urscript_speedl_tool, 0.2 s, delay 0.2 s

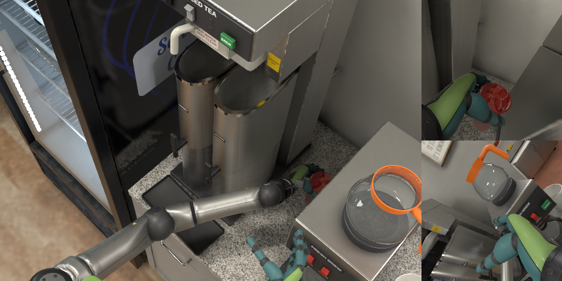R 159 1049 416, -22 0 98, 96 18 22, 96, tips 15 -12 123, 21 106 124, 4 106 125, -13 107 122, -28 104 102. L 368 1407 737, 80 59 -9, -15 6 -99, 71, tips 15 0 126, 21 -88 126, 4 -85 126, -12 -84 122, -28 -87 109. Camera 2442, 1 84 54, 100 -2 0

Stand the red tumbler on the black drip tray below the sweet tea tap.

speedl(in_tool([0.000, 0.000, 0.000, 0.00, 0.00, 0.00]), a=5) # right
rq_move(0) # right
set_thumb([0.000, 0.000, 0.000]) # right
set_index([0.000, 0.000, 0.000]) # right
set_middle([0.000, 0.000, 0.000]) # right
set_ring([0.000, 0.000, 0.000]) # right
set_little([0.000, 0.000, 0.000]) # right
speedl(in_tool([-0.050, 0.143, -0.102, 0.00, 0.00, 0.00]), a=5) # left
rq_move(106) # left
set_thumb([0.000, 0.000, 0.000]) # left
set_index([0.000, 0.000, 0.000]) # left
set_middle([0.000, 0.000, 0.000]) # left
set_ring([0.000, 0.000, 0.000]) # left
set_little([0.000, 0.000, 0.000]) # left
